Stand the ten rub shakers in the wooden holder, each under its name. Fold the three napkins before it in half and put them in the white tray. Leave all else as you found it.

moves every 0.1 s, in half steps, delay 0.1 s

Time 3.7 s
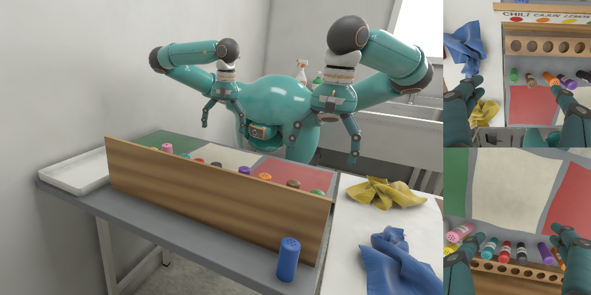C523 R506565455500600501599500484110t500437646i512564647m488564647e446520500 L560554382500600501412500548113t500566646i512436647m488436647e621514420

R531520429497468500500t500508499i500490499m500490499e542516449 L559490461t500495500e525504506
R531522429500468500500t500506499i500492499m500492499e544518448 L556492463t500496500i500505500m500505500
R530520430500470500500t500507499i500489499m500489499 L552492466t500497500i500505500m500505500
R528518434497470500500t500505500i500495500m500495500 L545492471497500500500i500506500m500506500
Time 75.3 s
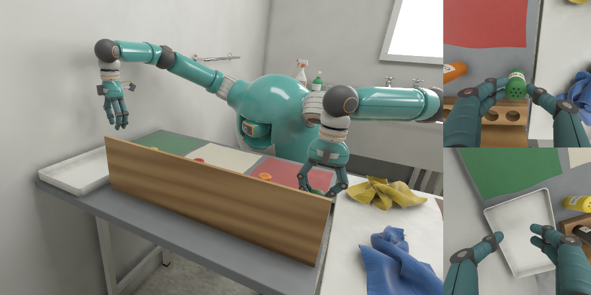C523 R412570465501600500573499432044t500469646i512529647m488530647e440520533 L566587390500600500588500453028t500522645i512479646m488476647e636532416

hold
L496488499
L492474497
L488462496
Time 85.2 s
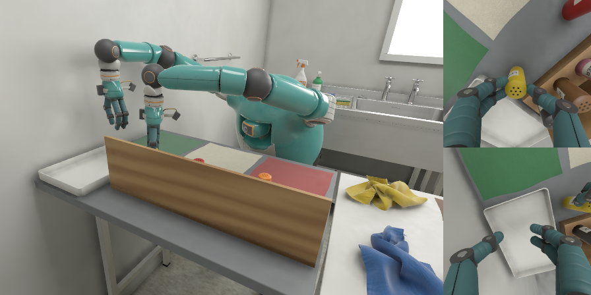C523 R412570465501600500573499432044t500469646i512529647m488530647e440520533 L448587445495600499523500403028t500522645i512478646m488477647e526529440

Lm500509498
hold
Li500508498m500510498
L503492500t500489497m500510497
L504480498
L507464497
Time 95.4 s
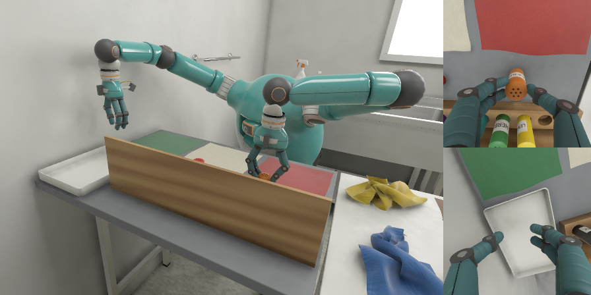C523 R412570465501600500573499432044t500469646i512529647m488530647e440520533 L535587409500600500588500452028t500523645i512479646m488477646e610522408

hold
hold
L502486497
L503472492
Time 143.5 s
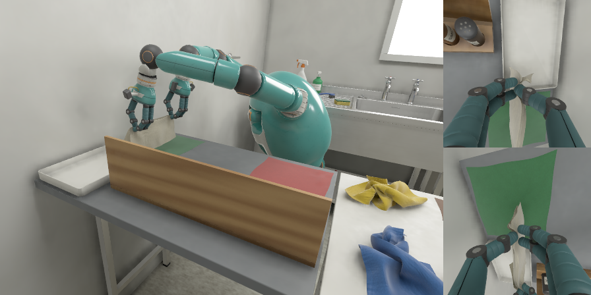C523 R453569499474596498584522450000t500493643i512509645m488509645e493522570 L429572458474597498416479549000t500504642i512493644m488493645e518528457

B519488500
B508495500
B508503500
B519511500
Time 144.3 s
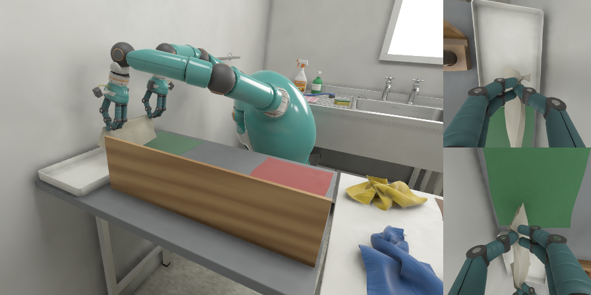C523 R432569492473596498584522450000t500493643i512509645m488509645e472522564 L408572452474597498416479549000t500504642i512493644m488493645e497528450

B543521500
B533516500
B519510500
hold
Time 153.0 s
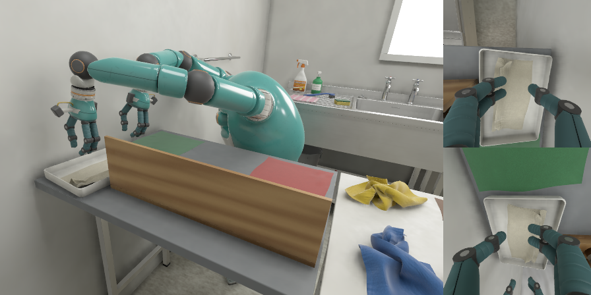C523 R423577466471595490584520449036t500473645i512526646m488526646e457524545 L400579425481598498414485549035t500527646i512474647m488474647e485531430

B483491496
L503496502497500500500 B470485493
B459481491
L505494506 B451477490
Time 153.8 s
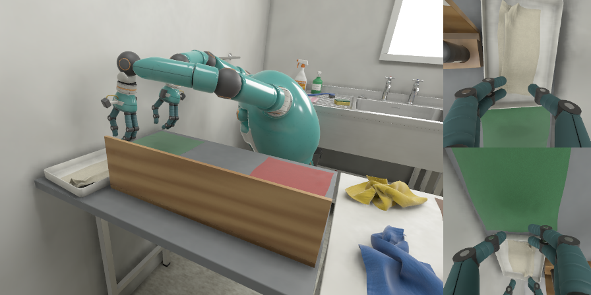C523 R448577495471595491581520445036t500473645i512526646m488526646e483525569 L422579455481598497416485553035t500527646i512474647m488474647e505531453

B458480491
B467485493
B479490495
B491496498
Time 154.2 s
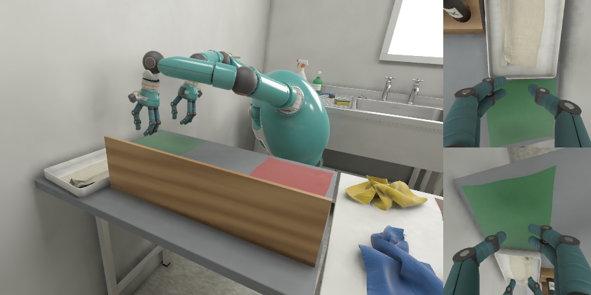C523 R462576510471595492580520443036t500473645i512526646m488526646e500524584 L435578471481598498418485555035t500527646i512474647m488474647e519531468

hold
hold
hold
hold
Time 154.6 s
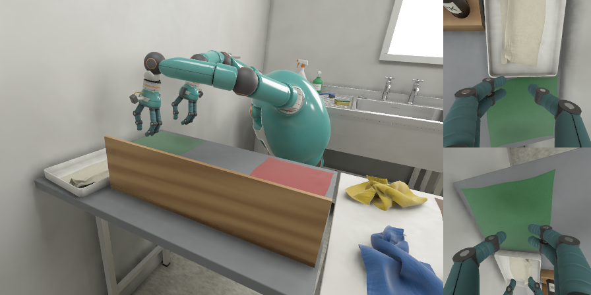C523 R461577510471595492580520443036t500473645i512526646m488526646e502524586 L435579471481598498418485555035t500527646i512474647m488474647e520531469

hold
hold
hold
R498504503501500498500 L500504503
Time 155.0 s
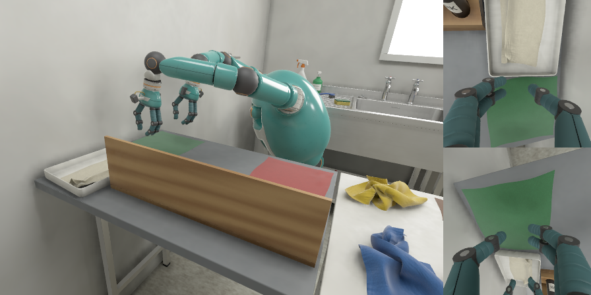C523 R462577510471595492580520443036t500473645i512526646m488526646e502524586 L435579471481598498418485555035t500527646i512474647m488474647e520531469

R497510508501498496500t500501500 L498510506500498497500
R495520514501496491500 L496520512501498496500
R490526520503496490500 L494528518500498493500t500499500i500501500m500501500
R489532526504496488500t500504499i500497499m500497499 L493534520501496491500
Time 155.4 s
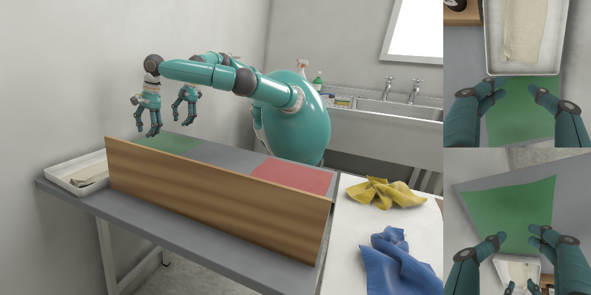C523 R461580512475597492582517445035t500474645i512526646m488526646e500526587 L435582473483599498417487554035t500527646i512474647m488474647e519532470

R489538529505494486500t500501500i500500501m500500501 L494538523503496490500
R488542531504494483500t500503499i500497499m500497499 L495542524501496488500t500496499i500503499m500503499
R488544531506496482500t500500501i500499500m500499500 L494542525500494490500t500499500i500501500m500501500
R488542531506496482500t500503499i500497499m500497499 L493542524501494491500t500496499i500503499m500503499
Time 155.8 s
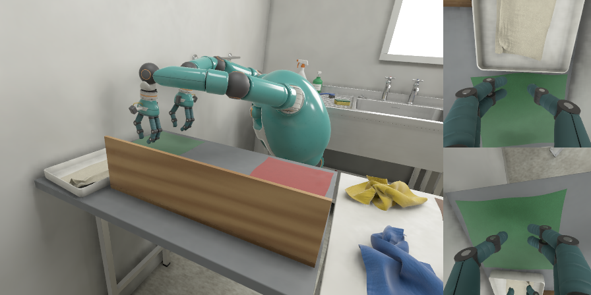C523 R459588519486599495585509448031t500476645i512524646m488524646e495530591 L434590478491600498415493551031t500525645i512476646m488476646e514535474

R487540528506496485500t500499500i500501500m500501500 L494540523503496490500t500501500i500499500m500499500
R489534526505496486500t500499500i500500501m500500501 L494534523501498491500t500497500i500502500m500502500
R492530521504496488500 L494530518500498493500t500501501i500500501m500500501
R494522515503498492500 L496522512502498494500
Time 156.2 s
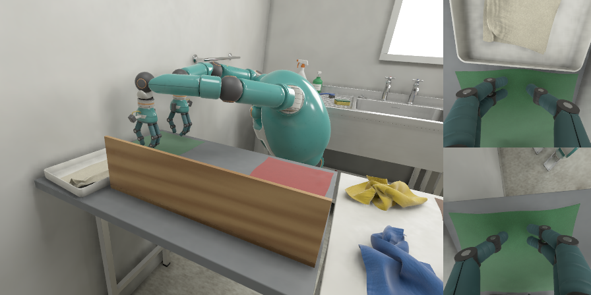C523 R456596525498600498587501451031t500476645i512524646m488524646e491537592 L432599483498600499413499549029t500523645i512477646m488477646e509540480

R497514510i500499500 L499514509501498496500
R499506504501500498500
hold
hold
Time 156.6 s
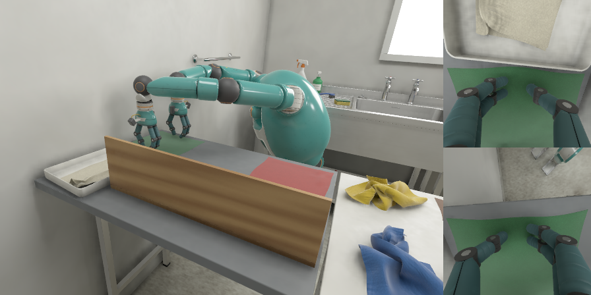C523 R456599527501600500588499452031t500476645i512523647m488524647e490540593 L432601485501600500412501548030t500524646i512477647m488477647e507542483

hold
hold
R500506500 L500506500
R498512499 L500512500
R498514499 L498516499
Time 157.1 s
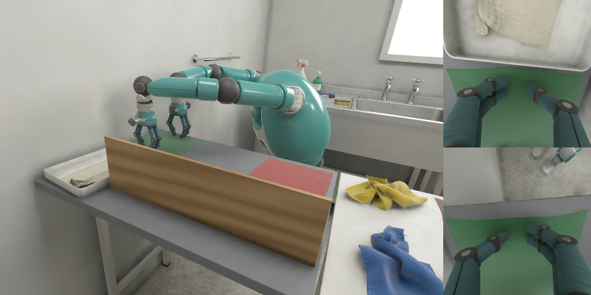C523 R456600527501600500588499452031t500476645i512523647m488524647e490540593 L432602485501600500412501548030t500524646i512477647m488477647e507542483

R500512500 L498514499
R500508500 L499508502
Re502498497
hold
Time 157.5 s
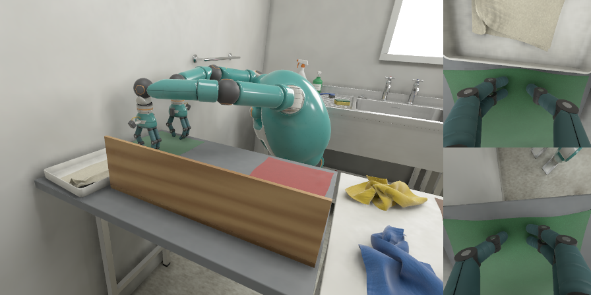C523 R456601526501600499588499452030t500476645i512523646m488523647e490541593 L432603485500600499412501548030t500524646i512477647m488477647e506543483

R499508502500498500500
Ri500501500
Li500499500
Rt500502500i500499500m500498500 Lt500499500i500501500m500501500
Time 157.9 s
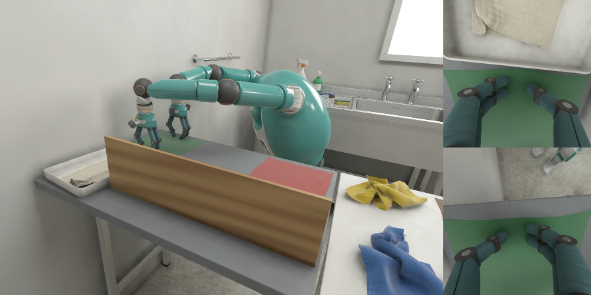C523 R456601526501600499588499452030t500476645i512523646m488523647e490540593 L432603485500600499412501548030t500524646i512477647m488477647e506543483

Rt500507499i500494499m500494499 Lt500495498i500504499m500504499
Rt500515495i500488497m500488496 Lt500491497i500507498m500507498
Rt500522491i500483494m500482494 Lt500488496i500509497m500509497
Rt500515494i500488496m500486496 L499506502t500492498i500508498m500508498
Rt500489504i500509503m500508503 Lt500506502i500497501m500498501
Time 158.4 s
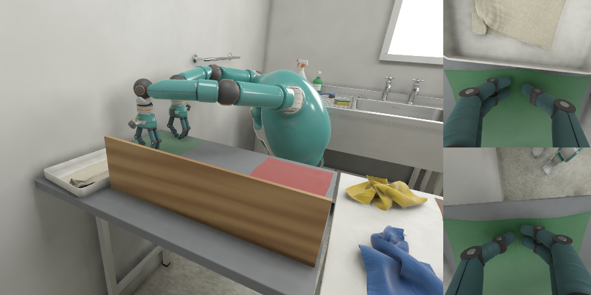C523 R456602526501600499588499452001t500492639i512511643m488511643e490541593 L432604485501600499412501548015t500515643i512483645m488481645e506543483

Rt500483507i500513505 Lt500509503i500494502m500496502
Rt500487506i500511504m500511504 Lt500507503i500496502m500498503
Rt500494503i500508503m500508503 Li500498502
Rt500494503i500507503m500506503 Lt500499500i500500501m500500501
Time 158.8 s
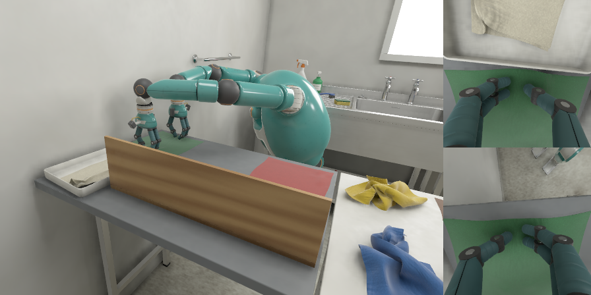C523 R456601527501600499588499452016t500483644i512516645m488517645e490541593 L432604485500600499412501548021t500520645i512481646m488481646e506543482

Rt500493502i500507502m500507502 Lt500493498i500505499m500503499
Rt500497501i500503501m500503501 Lt500490497i500507498m500506498
Rt500499501i500502501m500502501
R501508498m500501501 Lt500505502i500499501m500499501
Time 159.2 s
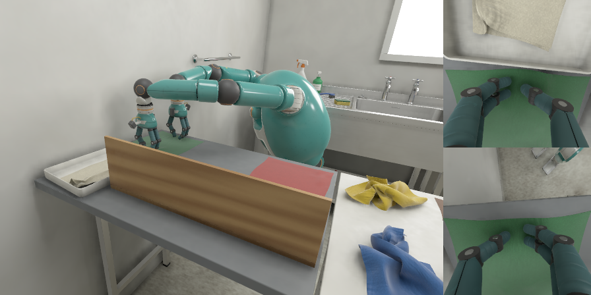C523 R456601527501600499588499452021t500480645i512518646m488518646e490540593 L432604484501600499412501548012t500513643i512483646m488484646e507543482

Rt500505498i500497499m500497499
Rt500513495i500491497m500490497 Lt500506502i500499501m500498501
Rt500520491i500485494m500485494 L497506500t500501501i500499501
Rt500517493i500486495m500486495 Lt500497500i500502500m500502500
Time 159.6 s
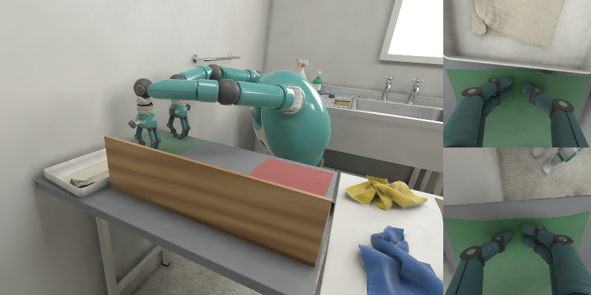C523 R456601526501600499588499453010t500488643i512514645m488514645e490541593 L432604485501600499412501548015t500516645i512483646m488484646e507543482

Rt500509496i500491497m500491497 Lt500493498i500505499m500505499
Rt500500502i500499501m500498501 Lt500491497i500507498m500507498
Rt500496503i500501502m500501502 Lt500494498m500504499
Rt500495504i500502502m500502502 Lt500495498i500508498m500504499
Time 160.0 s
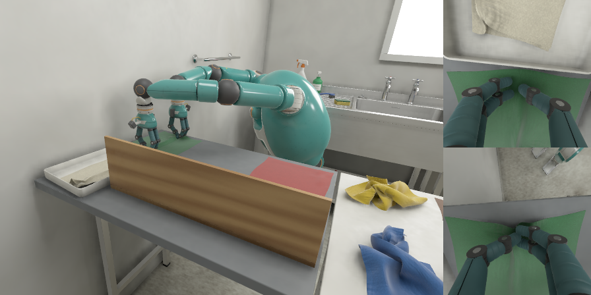C523 R456602526501600499588499452000t500497639i512506643m488505643e490541593 L432604485501600499412501548005t500509643i512485645m488489645e506543483

Rt500493504i500504502m500505502 Lt500498500i500505499
Rt500492504i500506503m500506503 Lt500494498i500508498m500505498
Rt500492503i500506503m500506503 L499504502t500494498i500508498m500505498
Rt500497502i500504502m500503502 Lt500489495i500512496m500509497
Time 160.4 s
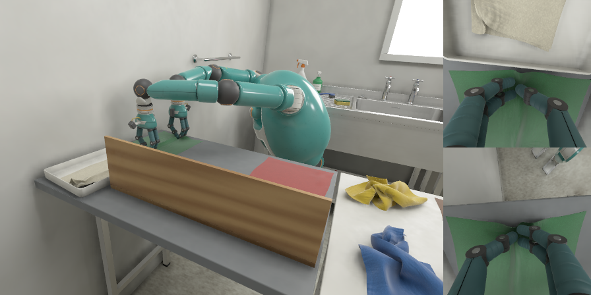C523 R456602527501600499588499452000t500491643i512508644m488508644e490541593 L432604485501600499412501548000t500505642i512490644m488493644e506543483

Rt500503499i500499500m500499500 Lt500491496i500509497
R501506498t500508497i500496499m500496499 Lt500494498i500507498m500505499
Rt500509496i500495498m500495498 Lt500497499i500506499m500502500
Rt500512494i500491496m500491496 Lt500494498i500507498m500504499
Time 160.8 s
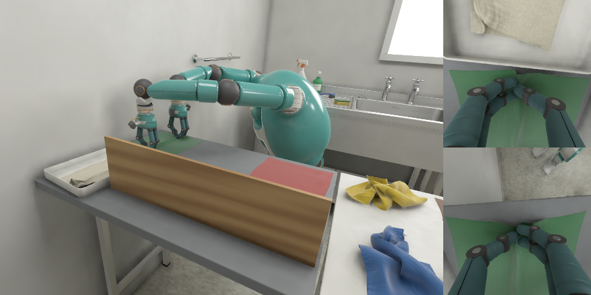C523 R456602526501600499588499452000t500494642i512507644m488507644e490541593 L432604485500600499412501548000t500503642i512492644m488496644e506543482

Rt500512494i500491496m500490496 Lt500495498
Rt500515492i500489495m500486494 L498506499t500488494i500512495m500510496
Rt500516491i500489495m500485493 Lt500483490i500516492m500513493
Ri500489495 Li500517492m500513493
Rt500515491i500489495m500484493 Lt500483490m500513494
hold
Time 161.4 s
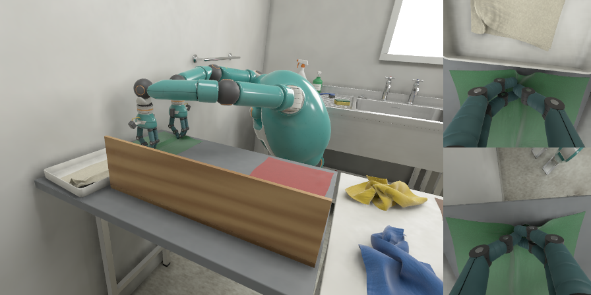C523 R456602526501600499588499453000t500498641i512503643m488506645e490541593 L432604485500600499412501548000t500502642i512492645m488498644e507543482

Rt500515491
R497506500i500488494 Li500518492
Lm500512493
R497504500 L499504502
R497498500t500516491 L499500502t500483489
R497490500 L498492499
R498482499m500484492 L498484499t500485491m500513493
R500478500t500516490i500488494m500483492 L500478500
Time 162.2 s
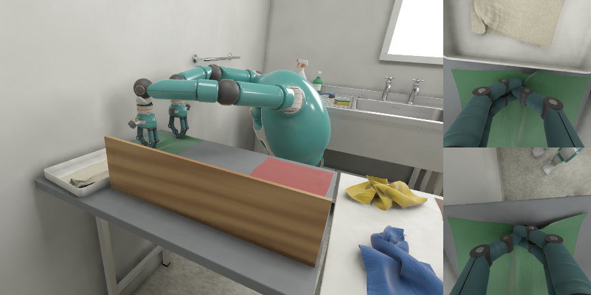C523 R456601526501600499588499452000t500499641i512503643m488506645e490540593 L432603485501600499412501548000t500499641i512499643m488498644e506543482

R502482501 L502482501
R500490500 L500490500m500514493
Ri500487494 Li500511494
Lt500485491
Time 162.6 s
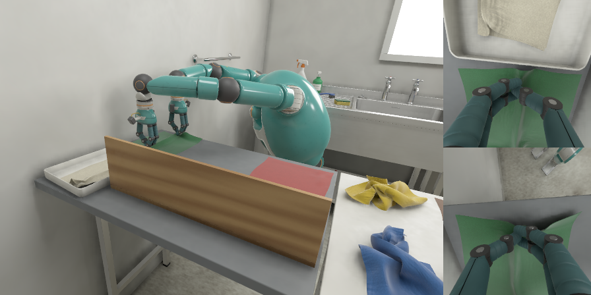C523 R456597526501600499588499452000t500499642i512503643m488506645e491539593 L432600485501600500412501548000t500499641i512499643m488498644e507541483

Rt500517490
Lt500487492i500510495m500513494
Rm500483491 Lt500492494i500506497m500509496
Rm500482491 Lt500507500i500493501m500495500
Ri500487493 Lt500525503i500478503m500480502
Lt500528504i500476504m500477503
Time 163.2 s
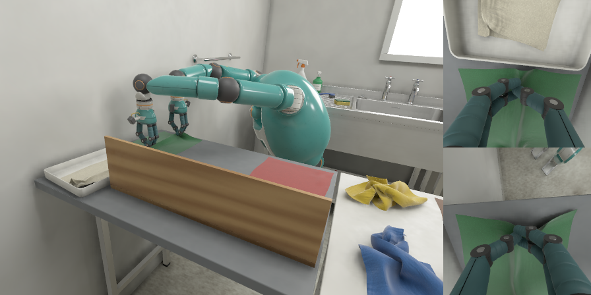C523 R456597526501600499588499452000t500499642i512502644m488506645e491539593 L432600485501600500412501548000t500502641i512497643m488495644e506541483

Lt500525504i500477503m500479503
Li500488501m500488501
Lt500505501m500495500
hold
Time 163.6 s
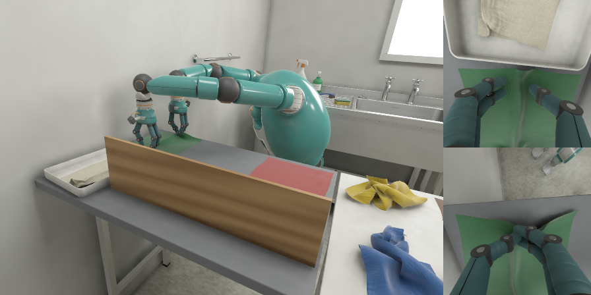C523 R456597526501600499588499452000t500498642i512502644m488506646e491539593 L432600485501600500412501548039t500529645i512473647m488473647e506541483

L498502503
L491506509500500497500t500499500i500501500
L491508509498500496500
L495506504
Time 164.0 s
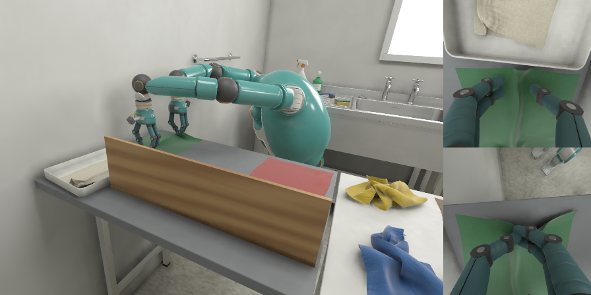C523 R456597526501600499588499452000t500498642i512502644m488506646e491539592 L431600486502600499412502548040t500529645i512472647m488472647e505542485

hold
hold
hold
hold
L500506500
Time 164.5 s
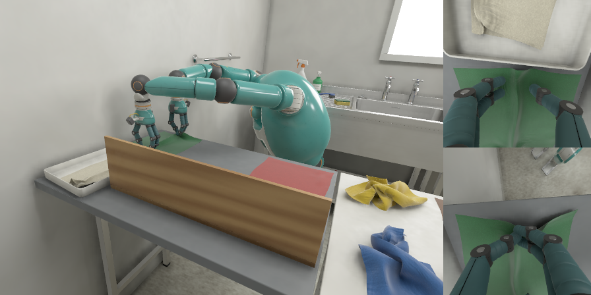C523 R456597526501600499588499452000t500498642i512502644m488506646e491539592 L431601486502600499412503548039t500529645i512473647m488472647e504543487

L500512500
L500516500
L500516500
L500510500
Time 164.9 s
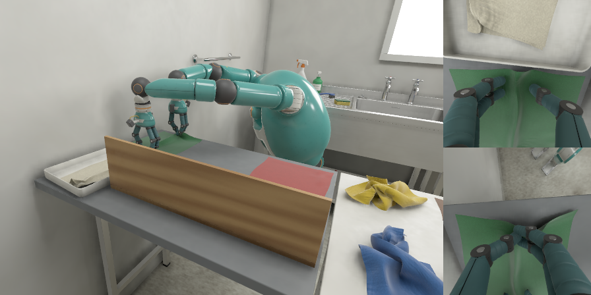C523 R456597526501600499588499452000t500498642i512502644m488506646e491539592 L431603486502600499412503548039t500529645i512473647m488472647e504544486

hold
Lm500501500
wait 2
Lt500494499i500506499m500506499
Lt500486496i500511497m500511497
Lt500477492i500518494m500518494
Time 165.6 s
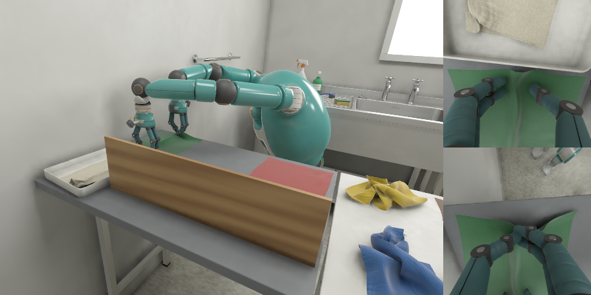C523 R456597526501600499588499452000t500498642i512502644m488506646e491539592 L430604486502600499412502548036t500528645i512474647m488475647e504544486

L501506498500500497500t500475490i500520493m500519493
L500502500t500483494i500515496m500514496
Lt500495500i500507500m500506500
Lt500502504i500501502m500500502
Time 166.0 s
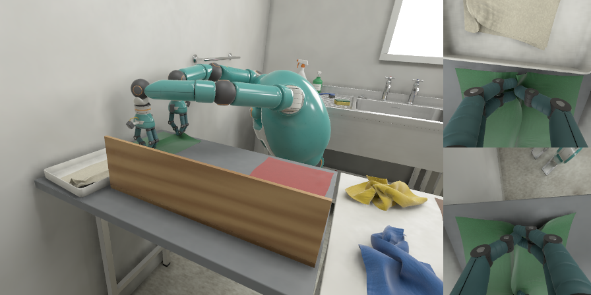C523 R456597526501600499588499452000t500498642i512502644m488506646e491539592 L431604486503600499412503548000t500504638i512492641m488492641e504545487

Lt500504504i500500502m500499502
Lt500506503i500497502m500497502
L500500500498500499500t500508504i500494503m500494503
Lt500509504i500491503m500493503
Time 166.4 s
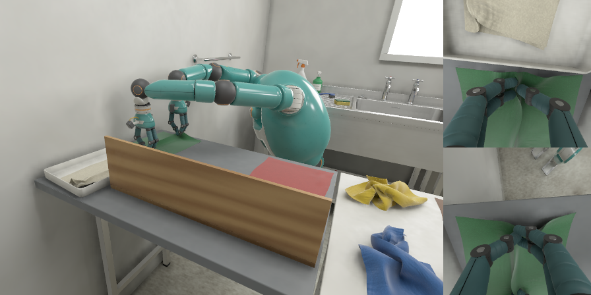C523 R456597526501600499588499452000t500498642i512502644m488506646e491539592 L431604486503600499412503548001t500509642i512492644m488490644e504544487

L500502500i500493503m500495503
L500504500t500507503i500494502m500496502
Lt500505502i500497501
Lt500497499i500503499m500503499
Lt500489496i500509497m500509497
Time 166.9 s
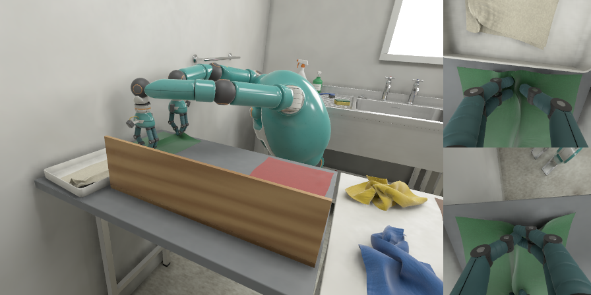C523 R456597526501600499588499452000t500498642i512502644m488506646e491539592 L431604486503600498412504548009t500513644i512486646m488486646e503544487

Lt500481491i500516493m500515493
R500500500 L500506500t500480489i500517492m500517492
Lt500485492i500514494m500514494
hold
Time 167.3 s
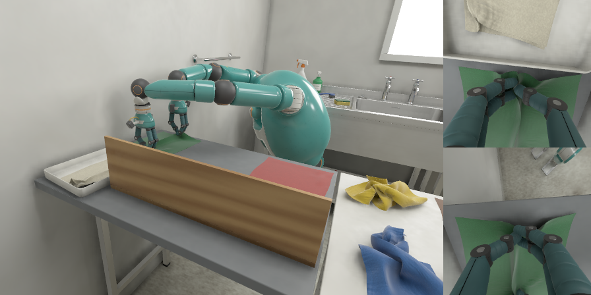C523 R456597526501600499588499452000t500498642i512502644m488506646e491539593 L431604486504600498412504548000t500504641i512493643m488493643e503544487

L500502500500500497500
Lt500485492i500514494m500514494
hold
Lt500484491
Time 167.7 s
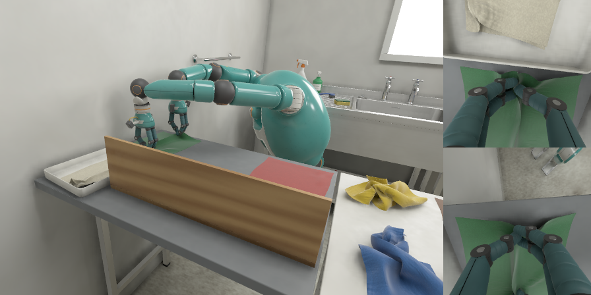C523 R456597526501600499588499452000t500498642i512502644m488506646e491539593 L431604486505600498412505548000t500504641i512494644m488493644e503545489

Li500515493m500515493
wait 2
Rt500512493i500491496m500487494
R500502500t500499500i500502500m500498498
R500504500t500489503i500509503m500506501
R500504500t500488503i500509502
R500504500t500486503i500511502m500511502
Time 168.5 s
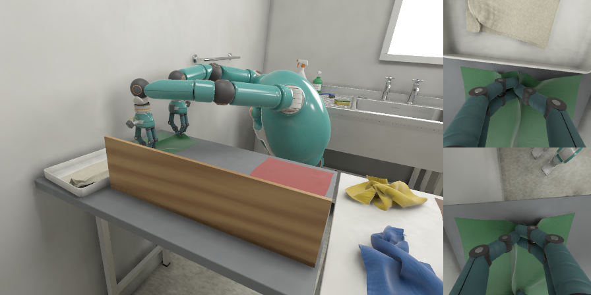C523 R456597526501600499588499452000t500493644i512507645m488508645e491539593 L431604486505600498412505548000t500504641i512494644m488493644e503545489

R500504500t500493501i500506501m500505501
R498504499t500492500i500508500m500508500
R497504500t500497500i500504500m500504500
Rt500493500i500508500m500508500
